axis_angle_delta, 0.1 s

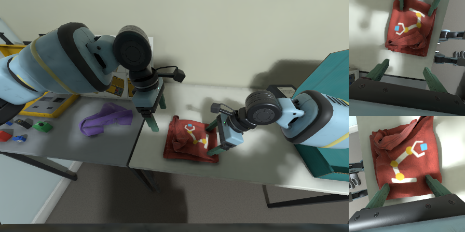R 458 -137 23, 5 43 -90, 99 -13 0, 95. L 487 51 132, -2 -16 -99, -98 18 -1, 91. Base. Head 0 49. Camera 230 0 424, 66 0 -75, 0 -100 0

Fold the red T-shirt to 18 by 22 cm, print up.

right position: 0.0 -0.1 -0.5; rotation: -0.37 0.90 -0.24 0.7; gripper: 9.5
left position: 0.2 -3.4 -0.8; rotation: -0.60 0.00 0.80 2.5; gripper: 9.5
base: 0.0 0.0 0.0
